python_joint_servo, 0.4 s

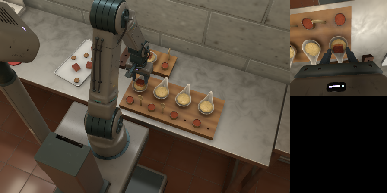R joints -8 21 -7 138 6 21 -4, 395 9 91, 1 0 -100, 1 100 0, 48. Torso joints 554. Base. Camera -364 -349 1279, 49 22 -85, 39 -92 -1
arm.servo_j([-0.139, 0.364, -0.122, 2.406, 0.112, 0.367, -0.066])
arm.gripper.move(0.048)
torso.move(0.554)
base.move(0.000, 0.000, 0.000)

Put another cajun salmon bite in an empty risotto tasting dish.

arm.servo_j([-0.350, 0.334, -0.153, 2.380, 0.108, 0.424, 0.203])
